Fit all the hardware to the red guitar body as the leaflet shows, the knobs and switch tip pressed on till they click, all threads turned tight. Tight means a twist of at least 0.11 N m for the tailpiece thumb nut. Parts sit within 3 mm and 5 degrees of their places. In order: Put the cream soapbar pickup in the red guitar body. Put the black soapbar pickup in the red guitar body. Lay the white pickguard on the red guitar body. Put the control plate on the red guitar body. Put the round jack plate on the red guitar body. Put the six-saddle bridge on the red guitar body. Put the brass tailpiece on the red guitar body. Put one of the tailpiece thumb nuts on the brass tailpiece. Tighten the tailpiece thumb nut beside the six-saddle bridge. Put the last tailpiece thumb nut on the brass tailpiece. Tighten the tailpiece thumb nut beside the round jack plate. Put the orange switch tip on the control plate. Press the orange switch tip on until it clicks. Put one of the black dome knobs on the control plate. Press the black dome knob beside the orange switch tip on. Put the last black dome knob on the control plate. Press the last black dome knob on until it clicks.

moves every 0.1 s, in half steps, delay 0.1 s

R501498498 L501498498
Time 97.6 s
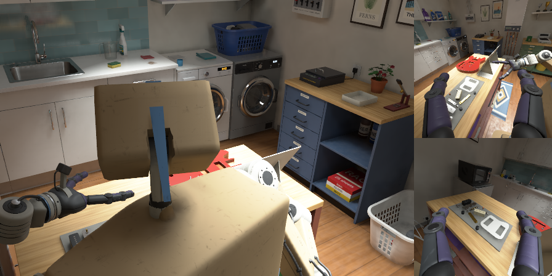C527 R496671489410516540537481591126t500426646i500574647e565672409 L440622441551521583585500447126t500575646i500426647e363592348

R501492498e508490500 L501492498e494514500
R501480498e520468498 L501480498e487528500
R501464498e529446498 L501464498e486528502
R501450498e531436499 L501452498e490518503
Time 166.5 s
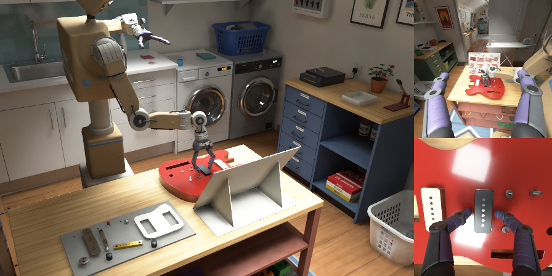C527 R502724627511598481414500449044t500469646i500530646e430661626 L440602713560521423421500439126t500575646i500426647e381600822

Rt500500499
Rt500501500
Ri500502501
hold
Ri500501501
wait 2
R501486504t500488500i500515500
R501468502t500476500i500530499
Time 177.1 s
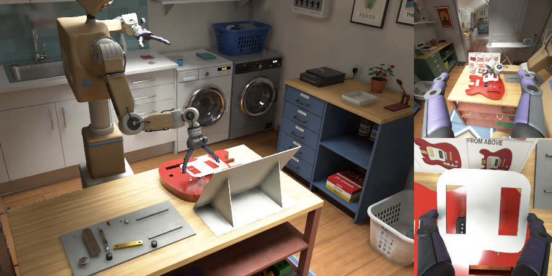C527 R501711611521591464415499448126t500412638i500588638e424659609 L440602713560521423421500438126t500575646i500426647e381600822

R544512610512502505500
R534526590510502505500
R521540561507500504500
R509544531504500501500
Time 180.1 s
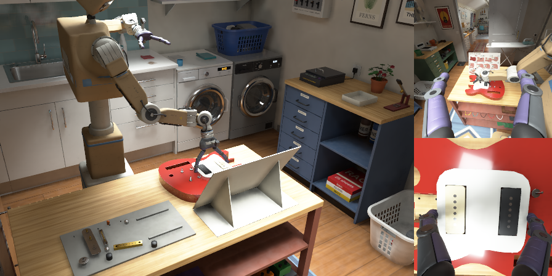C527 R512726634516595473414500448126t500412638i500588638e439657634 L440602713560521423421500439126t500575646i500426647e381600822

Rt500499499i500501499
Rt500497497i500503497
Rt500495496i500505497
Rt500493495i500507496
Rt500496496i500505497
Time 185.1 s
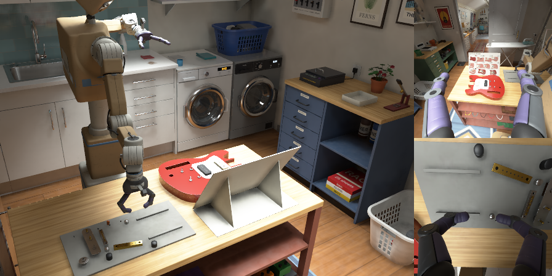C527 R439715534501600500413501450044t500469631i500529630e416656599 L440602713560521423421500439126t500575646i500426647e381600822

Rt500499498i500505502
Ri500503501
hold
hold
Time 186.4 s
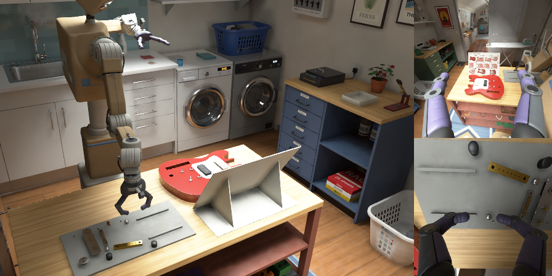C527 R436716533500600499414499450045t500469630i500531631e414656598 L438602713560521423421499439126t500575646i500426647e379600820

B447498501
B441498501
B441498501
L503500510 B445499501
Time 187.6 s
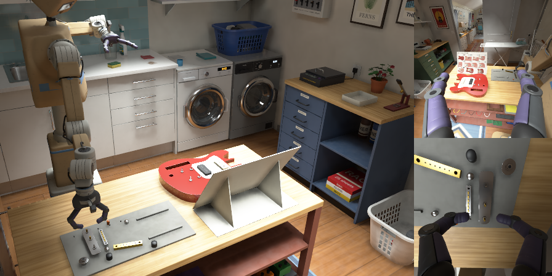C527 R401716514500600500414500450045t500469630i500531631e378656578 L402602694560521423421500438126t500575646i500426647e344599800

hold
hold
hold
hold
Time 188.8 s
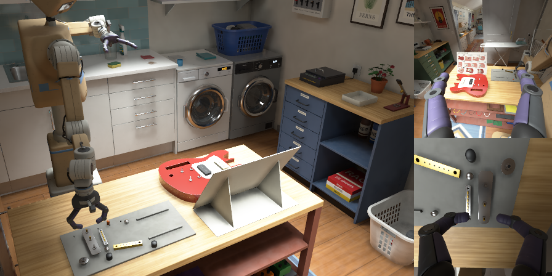C527 R401716514500600500414500450045t500469630i500531631e378655578 L401602693560521423421500438126t500575646i500426647e344599800

R496496499
hold
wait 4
R496518501
R496538499
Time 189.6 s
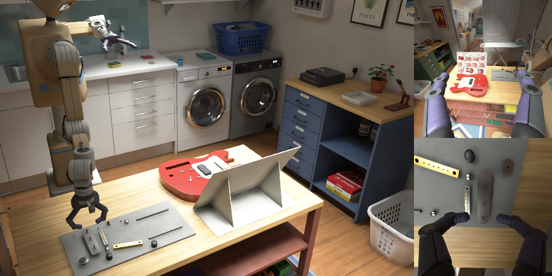C527 R400716513500600500414500450045t500469630i500531631e378655577 L401602693560521423421500438126t500575646i500426647e344599800

R498546499
R497544497
R496540499
R496536501
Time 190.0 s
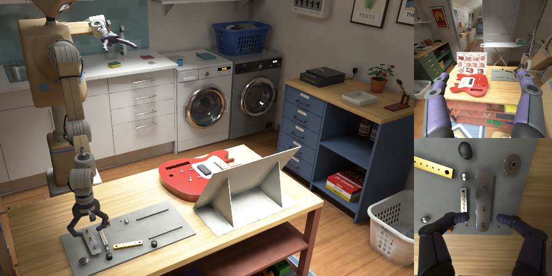C527 R400726513500600500414500450045t500469630i500531631e380654576 L401602693560521423421500438126t500575646i500426647e344599800

R498530501
R498524501
R498514501
hold
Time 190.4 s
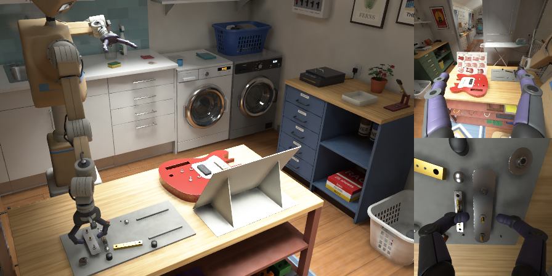C527 R400733513500600500414500450045t500469630i500531631e381653574 L401602693560521423421500438126t500575646i500426647e344599800

hold
Rt500508500i500494500
Rt500514500i500488500
Rt500512500i500488500
Rt500499499i500499499
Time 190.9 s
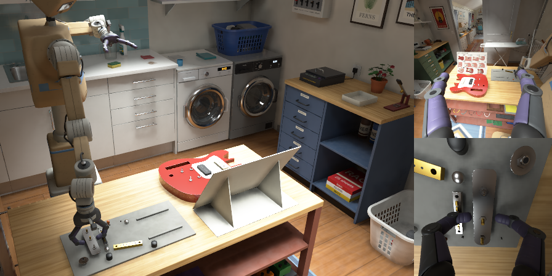C527 R400734513500600500414500450030t500478630i500524631e381652574 L401602693560521423421500438126t500575646i500426647e344599800

Rt500498498i500498497
hold
Rt500502499i500495498
Rt500503500
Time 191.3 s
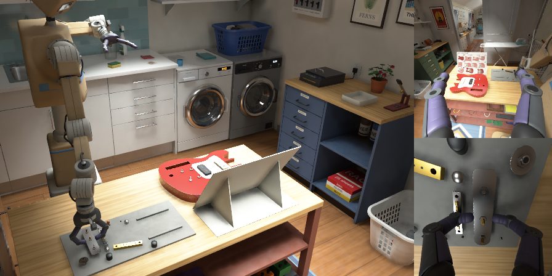C527 R400734513500600500414500450030t500476629i500523629e381652574 L401602693560521423421500438126t500575646i500426647e344599800

Ri500496500
hold
Rt500503499
Ri500496499
R497490503
R496480501
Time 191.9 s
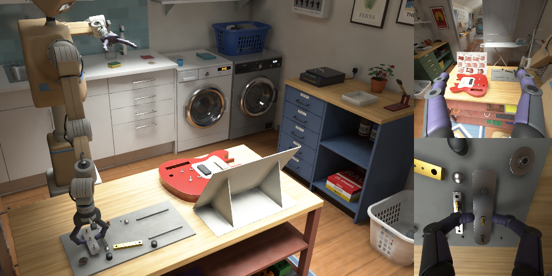C527 R400734513500600500414500450028t500478629i500522630e381652574 L401602693560521423421500438126t500575646i500426647e344599800

R498464501
R498452501t500503499i500494498
R496464501
R496486501
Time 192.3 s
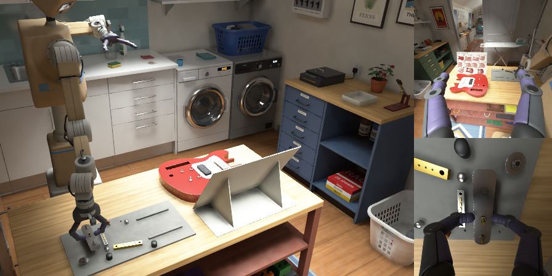C527 R400727513500600499414500450028t500478630i500522630e380654576 L401602693560521423421500438126t500575646i500426647e344599800

hold
hold
hold
hold
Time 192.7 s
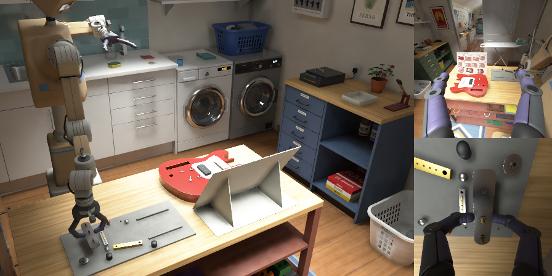C527 R400726513500600500414500450027t500478630i500522630e380654576 L401602693560521423421500438126t500575646i500426647e344599800

hold
R499470504500498500500
R504444511500496500500
R518432532498488499500
R534434556494480495500
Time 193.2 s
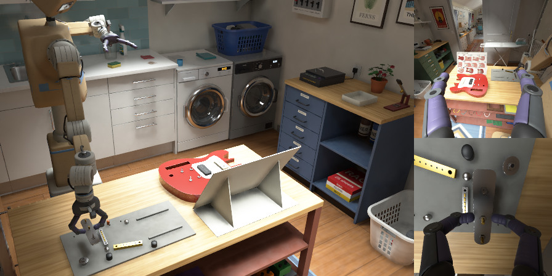C527 R401720514500600499414500448027t500478630i500522630e379655578 L401602693560521423421500438126t500575646i500426647e344599800

R551452583494470494500
R560472601494464494500
R564488608496460493500
R565494610496460493500
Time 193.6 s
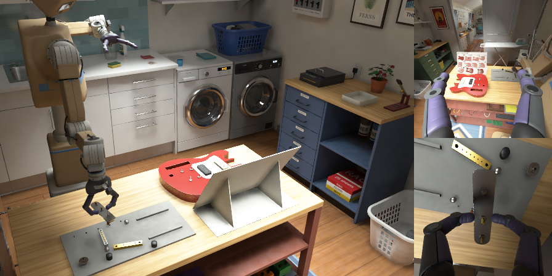C527 R411711530504600494427499432027t500478630i500522630e375662590 L401602693560521423421500438126t500575646i500426647e344599800

R566496612498460492500
R564496614498458494500
R564496614500458494500
R564496612501460496500
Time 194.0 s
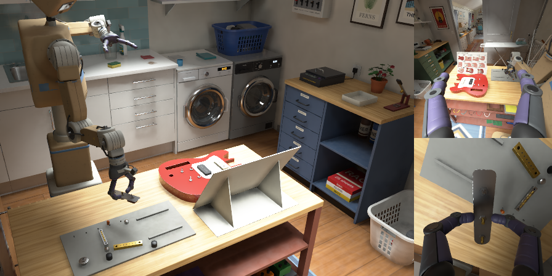C527 R426710553510599493450499413027t500478630i500522630e372665603 L401602693560521423421500438126t500575646i500426647e344599800

R564496614501458496500e509502535
R562498613501458498500e516500531
R560498613502460499500
R560496615502460501500
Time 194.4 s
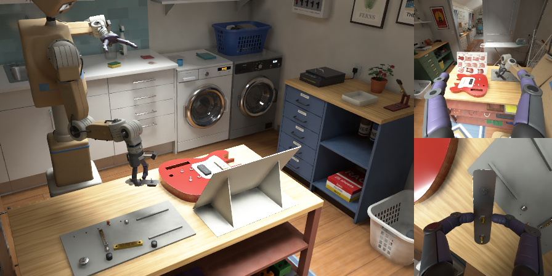C527 R442710580513599496482499402027t500478630i500522630e374666610 L401602693560521423421500438126t500575646i500426647e344599800

R561496617502458501500
R560496613503458503500
R558496614502460506500
R557496618500460506500
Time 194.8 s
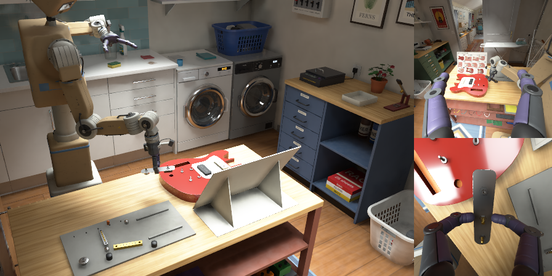C527 R454710602511599500509499400027t500478630i500522630e381665612 L401602693560521423421500438126t500575646i500426647e344599800

R557500617500460506500
R554506613499460509500
R545518599498464507500
R536532577499472504500
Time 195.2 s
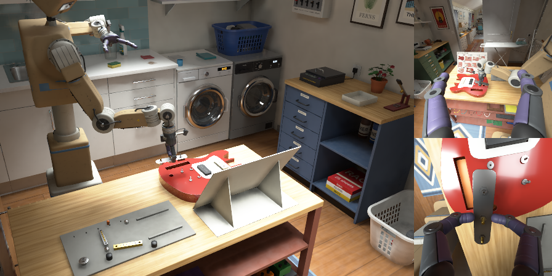C527 R466712627504600501537500407027t500478630i500522630e396659618 L401602693560521423421500438126t500575646i500426647e344599800

R522542550501482502500
R507542523501492502500
R500526506
hold
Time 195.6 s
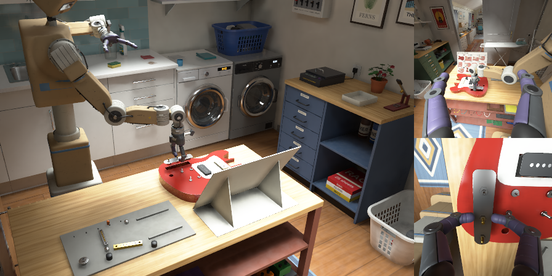C527 R472721638500600500550500413027t500478630i500522630e405653623 L401602694560521423421500438126t500575646i500426647e344599800

hold
hold
hold
hold
hold
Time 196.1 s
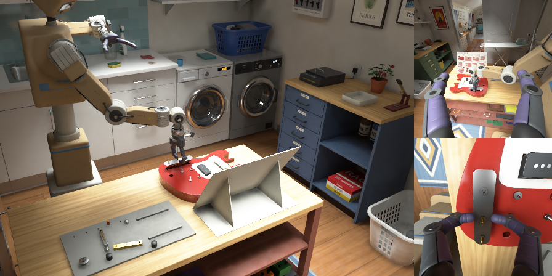C527 R472722638501600501550500413027t500478630i500522630e405653623 L401602693560521423421500438126t500575646i500426647e344599800

R494502500495500504500
R493506498492498509500
R495506497494500508500
R496506499
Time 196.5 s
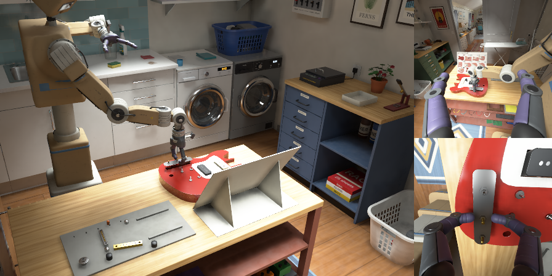C527 R471723638497600497551499414027t500478630i500522630e407652623 L401602693560521423421500438126t500575646i500426647e344599800

R498504499
R498504499
R498502501503500497500
R498500501505500494500
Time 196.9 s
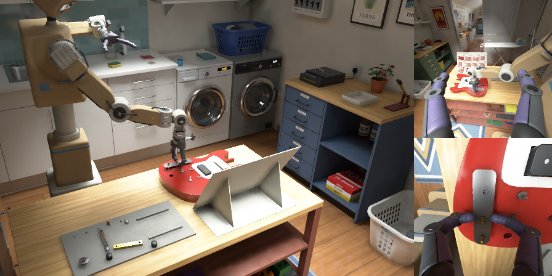C527 R471725638496600497550499414027t500478630i500522630e409650624 L401602693560521423421500438126t500575646i500426647e344599800

R496502501504500493500
R496502501504500493500
R498500501503500495500
hold
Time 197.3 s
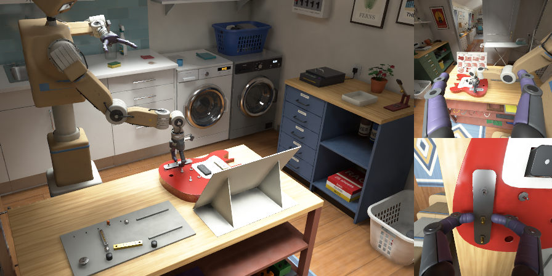C527 R471726638501600500550500414027t500478630i500522630e406653623 L401602693560521423421500438126t500575646i500426647e344599800

hold
R498496501
R498498501
R498502501
R498504501
R498502501
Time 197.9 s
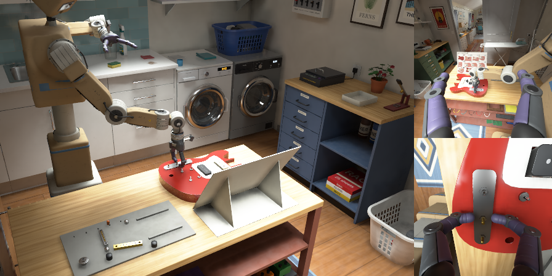C527 R471727638501600500550500414027t500478630i500522630e405653623 L401602693560521423421500438126t500575646i500426647e344599800

hold
hold
R498498501t500502500i500495498
Rt500501500i500498499
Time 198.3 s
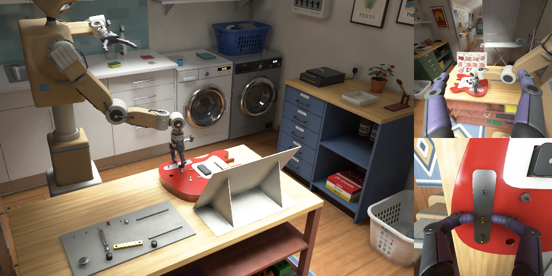C527 R471728638501600500550500414027t500478630i500522630e406653623 L401602693560521423421500438126t500575646i500426647e344599800

R498496501t500499500i500501500
Rt500496500i500504500
Rt500494500i500506500
Rt500494500i500506500
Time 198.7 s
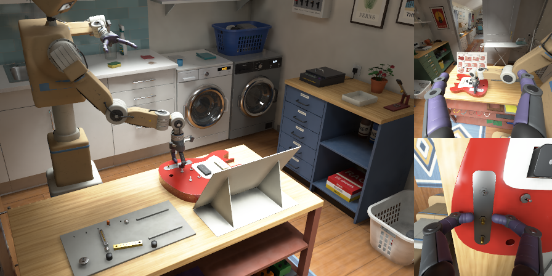C527 R471728638501600500550500414032t500475630i500524630e406653623 L401602694560521423421500438126t500575646i500426647e344599800

hold
hold
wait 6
R497496497
hold
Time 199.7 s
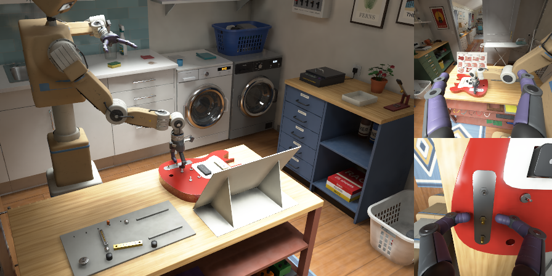C527 R471728638501600500550500414041t500470630i500528630e406653623 L401602693560521423421500438126t500575646i500426647e344599800

hold
hold
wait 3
R498480501t500499500i500501500
R496462501
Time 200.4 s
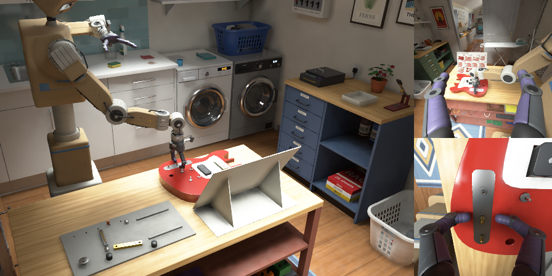C527 R471728638501600500550500414041t500470630i500529630e406653623 L401602693560521423421500438126t500575646i500426647e344599800

R496444499
R496428499i500501500
R498418499
R498424499
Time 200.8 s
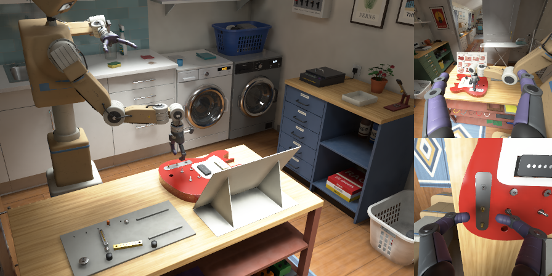C527 R471715638502600500550499414043t500470630i500529630e403654623 L401602693560521423421500438126t500575646i500426647e344599800

R498452499
hold
R498494499
hold
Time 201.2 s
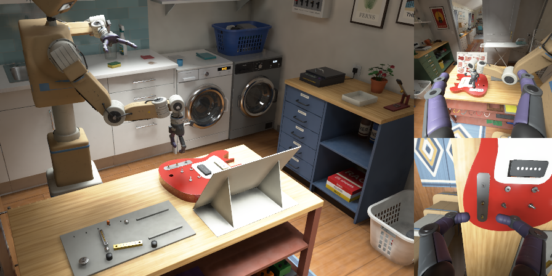C527 R471707638501600500550500414044t500470630i500530630e404654623 L401602694560521423421500438126t500575646i500426647e344599800

R498496499
R497500478498500499500
R494504425494502494500
R485504356488504489500
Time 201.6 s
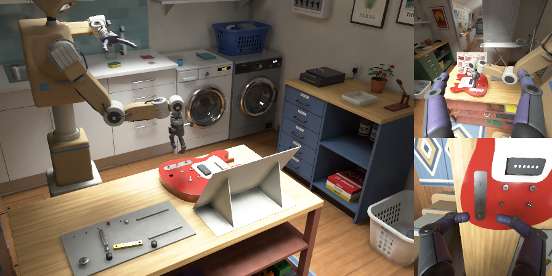C527 R471707634502600499550498414044t500470630i500530630e404654622 L401602694560521423421500438126t500575646i500426647e344599800

R475492294478502484500
R466472272469500482500e443522402
R460452282463500482500e445510408
R464446335467498487500
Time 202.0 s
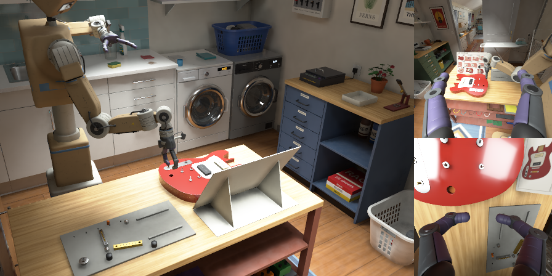C527 R464703585516596478547473416044t500470630i500530630e389661600 L401602693560521423421500439126t500575646i500426647e344599800

R477460411479498494500
R490480467
R496494495496500499500
hold
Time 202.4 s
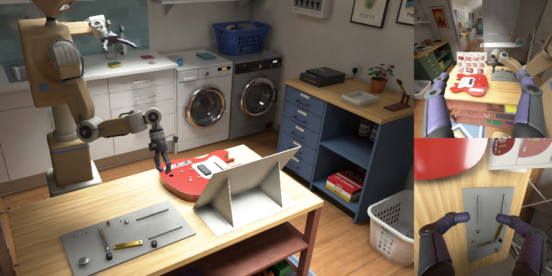C527 R462698573519594470547465419044t500470630i500530630e386661595 L401602693560521423421500438126t500575646i500426647e344599800

hold
R494496495500502500500
R484504467501512502500
R457518409499534504500
